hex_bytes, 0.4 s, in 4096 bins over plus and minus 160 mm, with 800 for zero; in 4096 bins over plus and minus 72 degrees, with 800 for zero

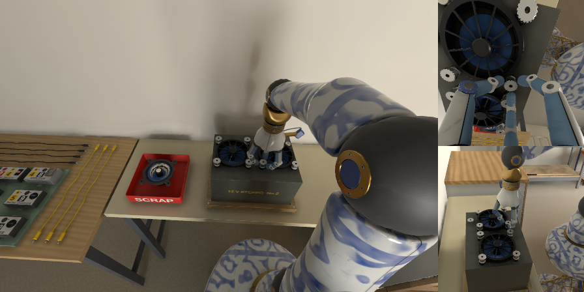R 151 495 398, 0 100 0, -38 0 -92, 29, tips 0 -23 146, 19 11 146, -20 11 146. Base. Camera 711, 0 73 69, 100 0 0

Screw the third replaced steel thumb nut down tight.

7FE800817800800800DBD80082E8007D27E07FF8307EA7FE800800800
